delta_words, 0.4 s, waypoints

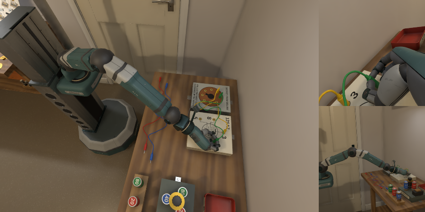R 221 695 235, 86 50 14, 14 3 -99, 0, tips 17 36 105, 19 55 108, 7 44 63. Base. Camera 1556, -5 85 52, 100 5 0

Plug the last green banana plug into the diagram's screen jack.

R right 2 down 6 near 2 tipaway 0t504517492i505480484m500500500 B500500500
